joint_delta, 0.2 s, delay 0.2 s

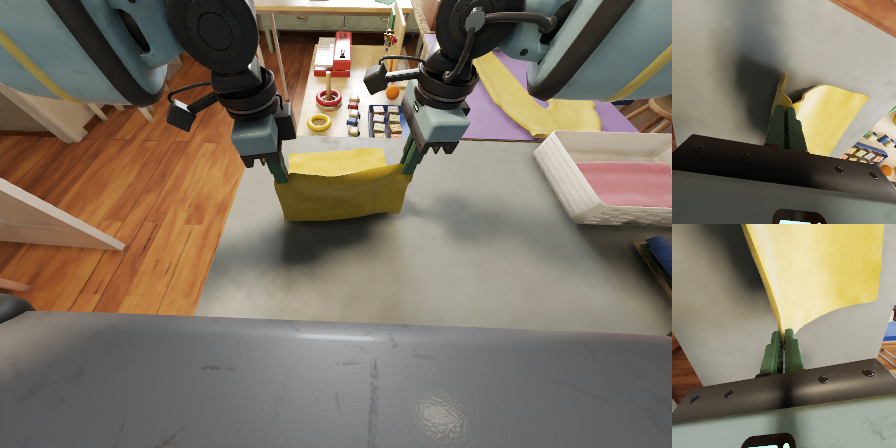R joints 136 32 -96 103 -76 86 -28, 497 -113 142, 0 5 -100, 99 13 0, 5. L joints 137 33 -96 109 104 -85 -8, 469 107 140, 1 -7 -100, 99 13 0, 3. Torso joints 343. Base. Camera 202 3 428, 51 2 -86, 4 -100 0

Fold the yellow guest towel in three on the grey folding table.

R561477537419571569488501 L556482544401572427409497 T499 B500500500
